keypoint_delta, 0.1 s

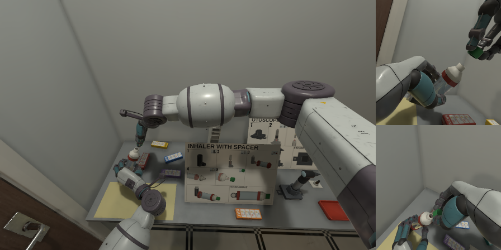R -224 493 467, -34 92 -22, -18 17 97, 17, tips 22 39 153, 34 74 154, 9 78 154. L -294 629 427, -32 45 84, 85 52 5, 40, tips 24 -26 153, 33 -87 154, 8 -85 155. Base. Camera 738, 0 65 76, 100 0 0

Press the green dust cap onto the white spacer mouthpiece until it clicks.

R497507499495500512500496482t504535485i497484494m499483492 L500500500488492499514508501t501462488i499520494m499519492 B500500500
